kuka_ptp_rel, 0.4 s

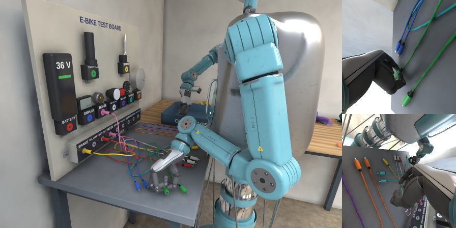R joints 92 72 -120 132 90 -31 -71, 310 -194 115, 32 9 -94, -37 93 -4, 12, tips 17 28 106, 18 66 108, 6 43 74. L joints -16 13 -33 124 -46 -104 55, 242 244 1, -24 32 -91, -80 -60 0, 0, tips 18 -36 105, 19 -57 107, 6 -44 69. Torso joints 336. Base. Camera 92 738 429, 26 -92 -30, -96 -29 4

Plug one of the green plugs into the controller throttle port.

R: PTP_REL {A1 0.06, A2 0.03, A3 0.03, A4 0.03, A5 0.06, A6 -0.06, A7 -0.01}
R: GRIP(12.6)
L: PTP_REL {A1 3.42, A2 0.19, A3 -3.97, A4 6.35, A5 -0.94, A6 -3.51, A7 -9.59}
L: SET_thumb({thumb_x -1.8, thumb_y 10.0, thumb_z 8.4})
L: SET_index({index_x -2.4, index_y -8.4, index_z 7.3})
L: SET_middle({middle_x 0.1, middle_y -0.1, middle_z -4.6})
